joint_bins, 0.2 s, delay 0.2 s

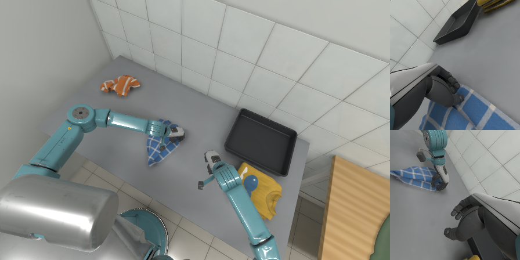R joints 115 68 -89 122 85 -61 22, 513 -228 932, 1 0 -100, 82 57 0, 34, tips 15 22 124, 21 71 125, 4 72 125. L joints 103 17 -102 86 63 -49 46, 607 -11 795, -1 1 -100, -82 57 1, 14, tips 15 -32 124, 21 -62 125, 4 -59 125. Torso joints 171. Base. Camera 250 -228 1692, 45 16 -88, 45 -89 7

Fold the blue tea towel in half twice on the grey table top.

128 128 128 128 128 128 128 91 128 128 128 128 128 128 128 128 128 128 129 128 129 128 128 128 1 127 126 127 128 129 128 128 129 128 128 128 128 128
